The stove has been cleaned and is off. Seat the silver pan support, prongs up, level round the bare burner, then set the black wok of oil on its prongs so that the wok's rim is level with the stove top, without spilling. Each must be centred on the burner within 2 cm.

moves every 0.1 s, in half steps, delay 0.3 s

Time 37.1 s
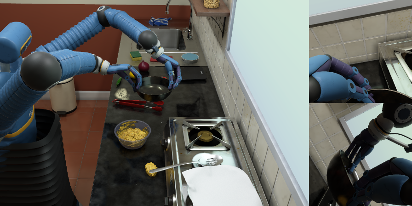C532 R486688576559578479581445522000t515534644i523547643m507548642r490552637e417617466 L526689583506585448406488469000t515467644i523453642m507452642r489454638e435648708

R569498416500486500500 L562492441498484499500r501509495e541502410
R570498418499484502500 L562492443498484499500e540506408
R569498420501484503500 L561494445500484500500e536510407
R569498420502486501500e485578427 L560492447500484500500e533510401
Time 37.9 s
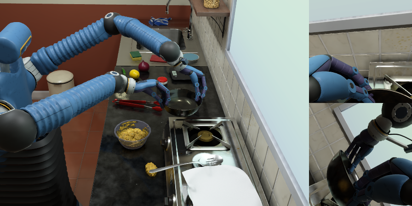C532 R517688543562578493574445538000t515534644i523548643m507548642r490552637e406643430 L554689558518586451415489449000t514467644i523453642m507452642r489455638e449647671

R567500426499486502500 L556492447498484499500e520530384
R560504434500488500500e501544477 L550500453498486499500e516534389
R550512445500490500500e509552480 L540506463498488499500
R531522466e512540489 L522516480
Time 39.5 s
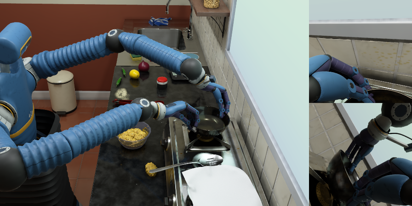C532 R539696518562578503567445550000t515534644i523547643m507548642r490553637e403660419 L574697540526585455424489436000t515467644i523453643m507452642r490455638e456655640

R497498501 L497496503
hold
hold
Rt501515498i498490495m499495497r500498499 L499498504500500500500t502485499i498508496m499504498r500505497
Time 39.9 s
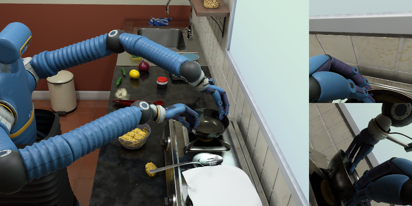C532 R539698518562578503567445550000t515535644i523548643m507548642r490553637e403661418 L574698540526585455424489436000t515467644i523453642m507452642r490455638e456656640

Rt500499500i500499500m500499500r500499500 L499496504t500499500i500500501m500501500r500500501
R497496503i500501500m500501500r500501500 Lt500501500i500499500m500499500r500499500
L499494504
R497494503500500500500t500500501i499500499r500501499 Lt499500500i500499499m500499499r500499499
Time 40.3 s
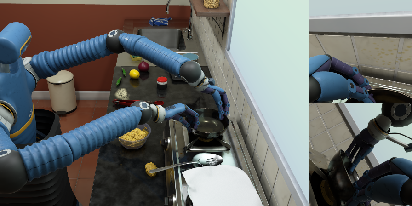C532 R539698518562578503567445550000t515534644i523549643m506549643r490553638e404661418 L574698540526585455424490436001t515468644i524453643m506452642r489454638e456656640

R497492503t500499500i499500499m500501499r500501500 L498492506m500499500r500498500
R493482502t500495500i499504499m500505499r500505500 L499484508t500504500i500495500m500495500r500495500
R487468502t500490500i500510499m500509499r500508500 L500474513t500508500i500490500m500491500r500491499
R478454501t500488500i500512499m500510500r500510500e485478499 L501462517t500512500i499488500m500489500r500488499
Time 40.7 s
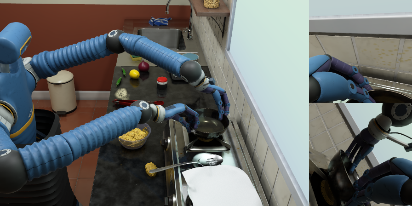C532 R539698518562578503567445550003t515532645i523550643m507551642r490555637e403661418 L574698540526585455424489436004t515470644i524451642m507451642r490453638e456656640

R470446501t500489500i500511500m500510501r500510500e479472499 L497454522t500512500i499489500m500489500r500487500
R454442497t500490500i500509500m499509501r500510500 L488446530t500511500i500490500m500489500r500489500
R437444498t500490499i501509500m499510500r500510500 L477446537t500510500i500490500m499490500r500488500e493480521
R419444496t500491499i501508500m500509500r500508500e455512472 L459442541t500508499i500491500m499491500r500490500e486466542
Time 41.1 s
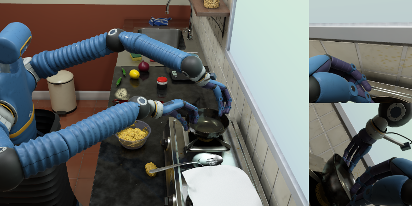C532 R536690518562578503567445550028t515519644i522563642m507562642r490566638e400656418 L575691543526585455424489436028t515482644i523438642m507438642r490439637e455654641

R406448496t500495500i500505500r500504500e453528465 L440442545t500504500e481460557
R400452496t500498500m500502500r500501500 L431446548t500501500e478462564
R402454496r500498500 L431450548e477466562
R410456497 L439454543499500502500
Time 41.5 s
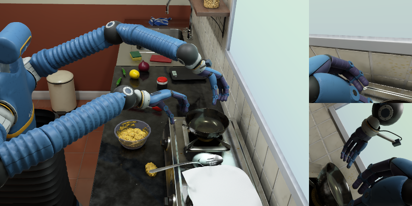C532 R520680517562578503567445550050t515509644i523573642m506574642r490577638e390658412 L567680551526585455424490436050t515492644i523427642m506426642r490426638e451645652

R423462497e468532476 L449462538
R444472498e483534482 L461474527
R463482498e487518489 L473482516
R480488502e495506496 L486488510
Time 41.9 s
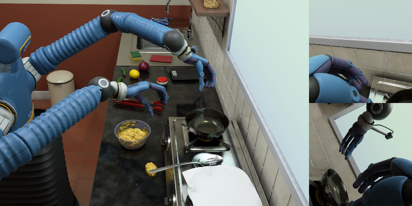C532 R502671516563578503567444550050t515509644i523574642m506574642r490575638e379662406 L555672559526585455424489436051t515492644i523426642m506426642r490426638e446638666

Re502502501
L497496503
hold
R497496501
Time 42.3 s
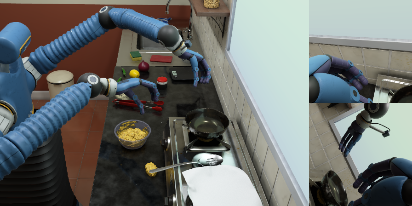C532 R497669515562578503567445550050t515509644i523574642m506574642r490575638e377664404 L551669561526585455424489436051t515492644i523426642m506426642r490426638e444636669

hold
hold
R496496505 L496496505
L496496507
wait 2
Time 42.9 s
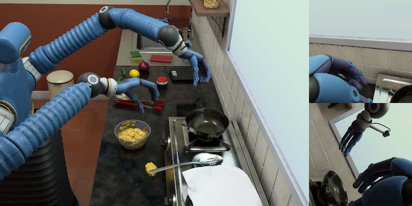C532 R497669515562578503567445550050t515509644i523574642m506574642r490575638e377664404 L551669561526585455424489436051t515492644i523426642m506426642r490426638e444636669

R497496503
hold
hold
hold
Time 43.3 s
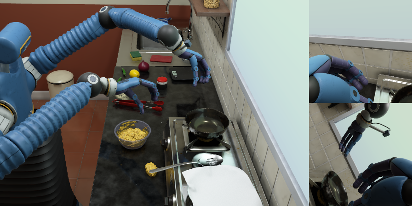C532 R497669516562578503567445550050t515509644i523574642m506574642r490575638e377664405 L551669562526585455424489436051t515492644i523426642m506426642r490426638e444636670

hold
hold
hold
hold
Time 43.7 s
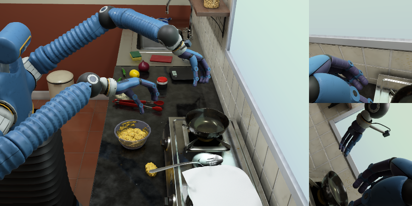C532 R497669516562578503567445550050t515509644i523574642m506574642r490575638e377664405 L551669562526585455424489436051t515492644i523426642m506426642r490426638e444636670

hold
hold
hold
hold
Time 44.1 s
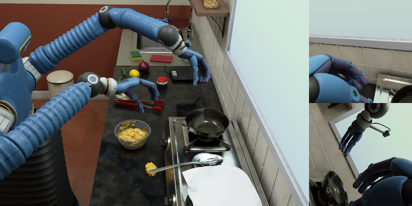C532 R497669516562578503567445550050t515509644i523574642m506574642r490575638e377664405 L551669562526585455424489436051t515492644i523426642m506426642r490426638e444636670

done
